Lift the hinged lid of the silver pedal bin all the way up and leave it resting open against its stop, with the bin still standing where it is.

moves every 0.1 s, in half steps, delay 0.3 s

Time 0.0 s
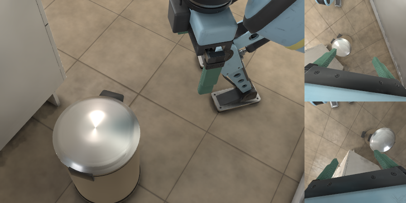C559 R475634423500600501522501403110e470597497 L521610334500600500524500403110e589585315

hold
R500506500 L500506500
R498522500e494522499 L498520500e498518500
R498540500500500498500e488542498 L496538499500500498500e494540499
R498550500e486554498 L496550499e490558497
R498552500e486552498 L498554500e493564495
R500546500e486548498 L502546500e492562497
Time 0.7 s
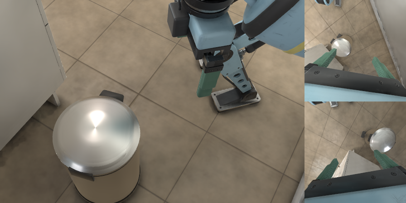C559 R475638423500600501523501403110e470599497 L521613334500600500524500403110e589587315

R500542500e486548498 L502542500e490564497
R502538500e486546496 L502542500e492560497
R502532500e488540496 L502534500e494548497
R502516500500500502500e490526497 L502514500500500502500e500524500
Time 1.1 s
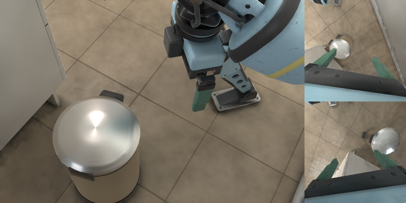C559 R475648423500600501522501403110e466611497 L520624334501600500524500403110e587600314

R502502500
L502498500
hold
hold
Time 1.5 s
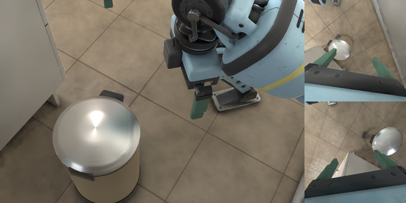C559 R475654423499600501522501403110e464619496 L521630334500600500524500403110e586610313

hold
hold
Le508492501
hold
L498500502500500500460e512478504
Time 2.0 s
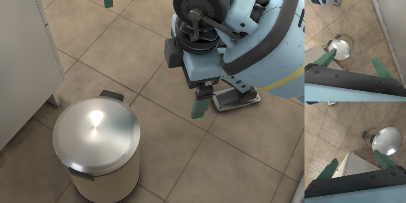C559 R475654423499600501522501403110e464619496 L521630334501600500524500403110e586610313

L491516505500500502460e514480504
L482538512497498504460e502500500
L471562518497496506460e493522495
L462582523495494507460e483534493
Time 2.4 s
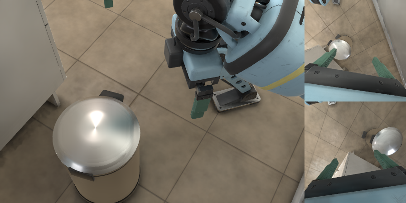C559 R475654423499600501522501403110e464619496 L521630334501600500524500403105e588607314

L460590527494494511460
L459594531494494511460e464568495
L457590534494492511467e454590495
L454590538494492513500e460584500
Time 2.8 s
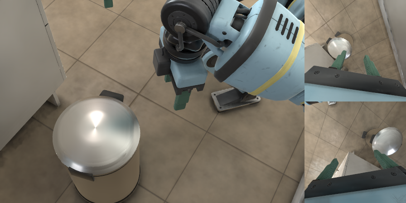C559 R475654423499600501522501403110e464619496 L515643338497600498526499404047e586611313

L460590539492492513500
L463590543492492513500
L463588545492490515500
L465586547492490517500
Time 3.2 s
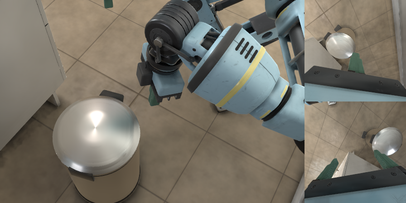C559 R475654423499600501522501403110e464619496 L506663345488599493532497405000e578627313

L468584554491488519500
L469580558489488519500
L473576563489486521500
L476574567489486523500
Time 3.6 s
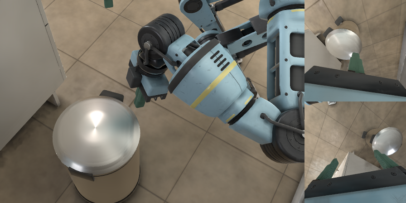C559 R475654423499600501522501403110e464619496 L498683355479597485539495408000e570646317

L482568572487484522500
L485564577484484524500
L491558579484484526500
L496554582486482526500
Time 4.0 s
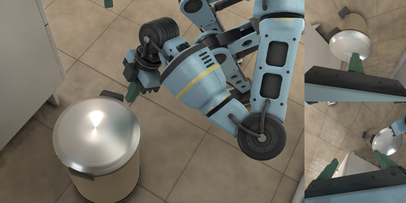C559 R475654423499600501522501403110e464619496 L492700369466591475549494413000e563666328

L498552583486482526500
L502550583484484526500
L502540569487486522500e504546585
L503530553489490519500e516536573
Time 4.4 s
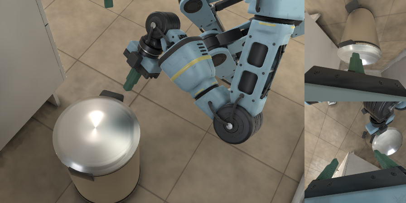C559 R475654423499600501522501403110e464619496 L489714387454580460560495420000e558683347

L504516531494494511500e516520545
L503506510e508508515
hold
hold
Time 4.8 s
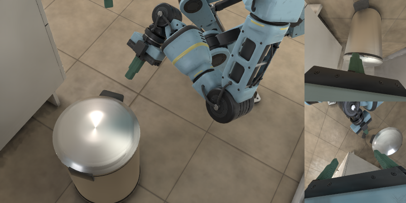C559 R475654423499600501522501403110e464619496 L490723402447567448569498428000e558694365

L497516493e516502502
L492534485e528504504
L483548475
L477554466
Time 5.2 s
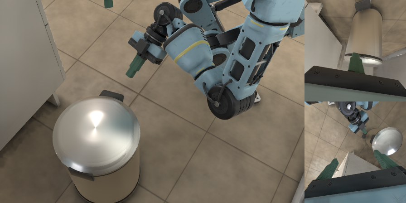C559 R475654423499600501522501403110e464619496 L490723404446565447570499428000e559695367

L471546463502502500500
L471532463
L470514467
L473498474
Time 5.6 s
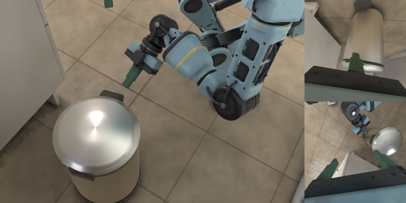C559 R475654423499600501522501403110e464619496 L487733398446565447570499428000e563695367

L480482481502500502500
L490468488e490492482
L495462493500500500500
L496462497
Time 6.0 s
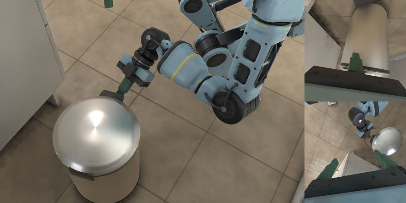C559 R475654423499600501522501403110e464619496 L480737391446566448569500428000e562693364

L498456498500502500500
L497448495
L495434491502502500500e486488482
L494420485502502502500e483484475
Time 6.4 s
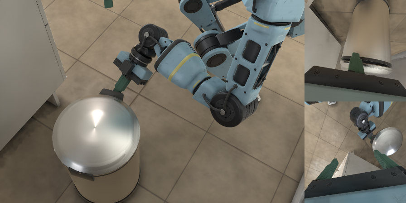C559 R475654423499600501522501403110e464619496 L479729390446566448569500428000e560692361

L492410475502504502500e482480469
L489406464502504502500e481476465
L486406456502504502500e479472463
L483410449502504500500e481468461
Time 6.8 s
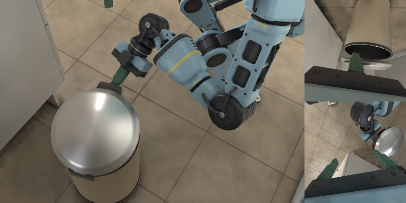C559 R475654423499600501522501403110e464619496 L478715388444566450568502427000e558690357

L480414441502504500500e484464455
L479420436502504502500e489460452
L478428430502504502500
L475432424504504503500
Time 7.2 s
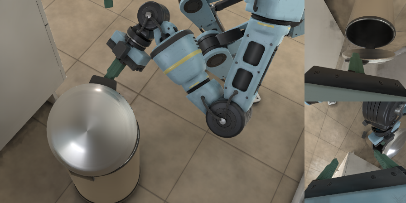C559 R475654423499600501522501403110e464619496 L475695379442567453565504424000e554684349

L473440419504504501500
L472448415502504500500
L470458411502504502500e521452452
L471464409502504502500
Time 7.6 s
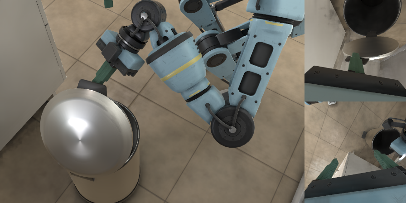C559 R475654423499600501522501403110e464619496 L470678364440567457563506422000e553675339

L472474411502504502500
L473484417502504502500
L476492428502504502500
L480496441
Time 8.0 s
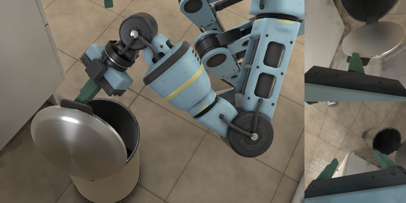C559 R475654423499600501522501403110e464619496 L464669344438567460560508421000e557665329

L488498458500502500500
L492500473
L494502483
L497500490
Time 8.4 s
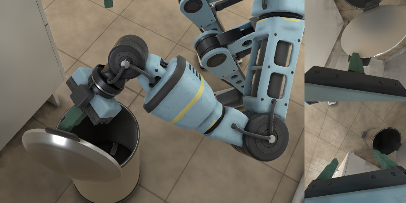C559 R475654423499600501522501403110e464619496 L459666328436567463558510419000e561660325

L499500496
hold
hold
L508496517
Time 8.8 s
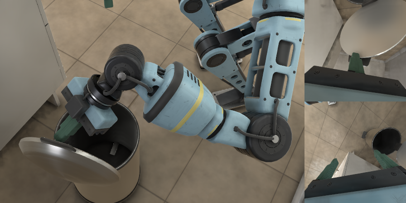C559 R475654423499600501522501403110e464619496 L458666324436567463557510419000e561659324

L518486541500500500540
L530466559500500500540e494494497
L539444566500500500540
L542428561500500500540
L541424550502500500540
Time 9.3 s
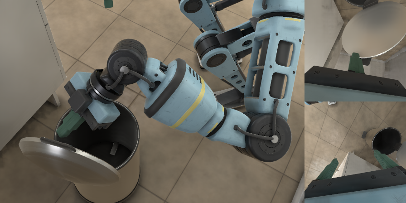C559 R475654423499600501522501403110e464619496 L459665328436567463557510419000e561659324

L533434535500500500540
L523450523500500500540e477472491
L512474512500500498539e489476490
L506492503
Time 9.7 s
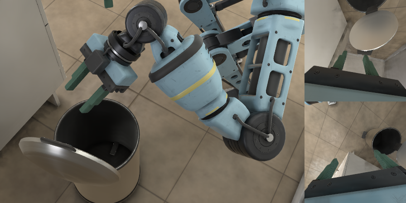C559 R475654423499600501522501403110e464619496 L468650341435567464557511419056e556656324

hold
hold
hold
hold
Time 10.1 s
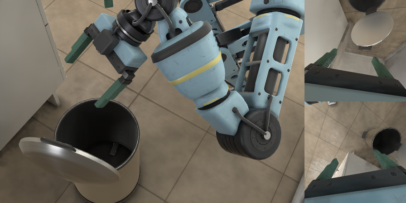C559 R475654423499600501522501403110e464619496 L471644344435567463557510419110e553652322

hold
hold
hold
hold
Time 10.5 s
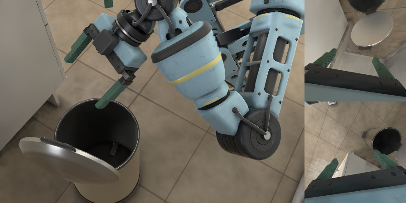C559 R475654423499600501522501403110e464619496 L471644344436567463557510419110e553652322

hold
hold
hold
hold
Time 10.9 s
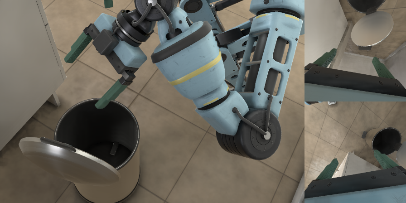C559 R475654423499600501522501403110e464619496 L471644344436567463557510419110e553652322

done
